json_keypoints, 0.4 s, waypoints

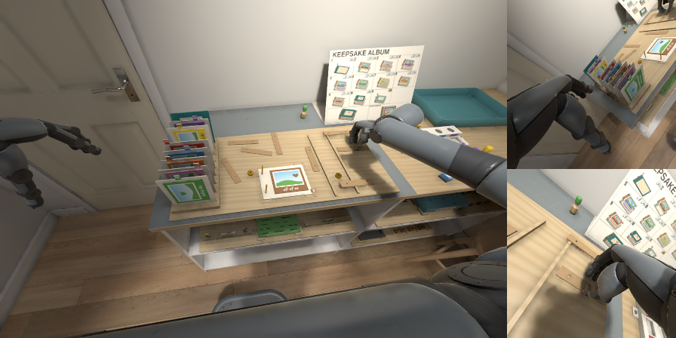R 612 -491 40, -1 0 -100, 100 -9 -1, 18, tips 17 30 124, 25 63 125, 6 64 125, -13 40 66. L 372 294 307, 0 1 -100, -94 34 0, 96, tips 17 13 122, 29 -106 123, 6 -107 125, -18 -107 121. Base. Head -8 52. Camera 124 -11 574, 61 -9 -79, -14 -99 0
{"right": {"points": [612.8, -490.8, 160.0, 593.3, -489.4, 40.1, 630.8, -492.8, 39.9], "thumb": [16.7, 29.6, 124.0], "index": [25.0, 63.4, 124.9], "middle": [5.6, 64.0, 124.6], "ring": [-13.1, 40.3, 66.4]}, "left": {"points": [372.2, 293.2, 427.1, 317.7, 313.9, 307.2, 426.6, 274.0, 307.0], "thumb": [16.9, 12.7, 121.9], "index": [29.1, -106.0, 123.5], "middle": [5.6, -107.0, 124.6], "ring": [-18.0, -107.0, 121.0]}, "base": [0.0, 0.0, 0.000], "head": [-0.139, 0.906]}

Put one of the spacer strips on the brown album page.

{"right": {"points": [612.2, -490.9, 147.2, 592.8, -489.4, 27.3, 630.0, -492.8, 27.1], "thumb": [16.8, 29.5, 124.0], "index": [25.4, 63.0, 124.9], "middle": [5.6, 64.1, 124.5], "ring": [-13.2, 40.3, 66.5]}, "left": {"points": [372.4, 293.5, 427.2, 317.9, 314.1, 307.3, 426.8, 274.2, 307.1], "thumb": [16.8, 12.6, 122.0], "middle": [5.6, -106.9, 124.6]}}
